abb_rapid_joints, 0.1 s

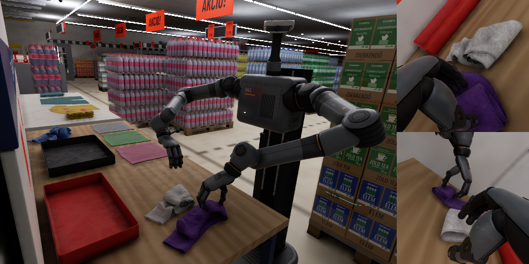R joints 35 71 -47 112 118 -41 -57, 507 -126 101, 6 33 -94, 18 92 34, 50, tips 17 13 123, 27 80 125, 6 80 125, -16 80 121. L joints 55 70 -90 122 23 -42 71, 510 126 45, 0 0 -100, -91 42 0, 48, tips 17 -13 123, 26 -77 125, 6 -78 124, -15 -77 121. Torso joints 669. Base. Camera 1026 654 537, -61 -74 -29, -78 63 4
T_ROB_R: MoveAbsJ [34.7,70.6,-47.1,112.0,117.7,-41.1,-57.3], vmax, fine, tool0;
T_ROB_R: g_MoveTo 50.1;
T_ROB_R: Set_thumb [16.6,13.4,123.3];
T_ROB_R: Set_index [26.6,79.8,124.6];
T_ROB_R: Set_middle [5.6,80.2,124.6];
T_ROB_R: Set_ring [-15.5,80.0,120.9];
T_ROB_L: MoveAbsJ [55.3,70.1,-89.6,122.2,23.4,-42.0,71.0], vmax, fine, tool0;
T_ROB_L: g_MoveTo 48.2;
T_ROB_L: Set_thumb [17.2,-12.8,123.4];
T_ROB_L: Set_index [26.3,-77.4,124.9];
T_ROB_L: Set_middle [5.6,-77.6,124.4];
T_ROB_L: Set_ring [-15.3,-77.3,121.1];
Set_torso [668.6];
Set_base [0.0,0.0,0.0];

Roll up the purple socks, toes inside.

T_ROB_R: g_MoveTo 50.5;
T_ROB_R: Set_thumb [16.6,13.1,123.3];
T_ROB_R: Set_index [26.2,80.1,124.6];
T_ROB_R: Set_middle [5.6,80.3,124.6];
T_ROB_R: Set_ring [-15.2,80.2,120.9];
T_ROB_L: MoveAbsJ [56.8,71.9,-89.3,124.6,26.2,-43.1,69.8], vmax, fine, tool0;
T_ROB_L: g_MoveTo 52.4;
T_ROB_L: Set_thumb [17.4,-12.6,123.4];
T_ROB_L: Set_index [27.1,-81.2,124.9];
T_ROB_L: Set_middle [5.6,-81.4,124.4];
T_ROB_L: Set_ring [-16.1,-81.6,121.2];
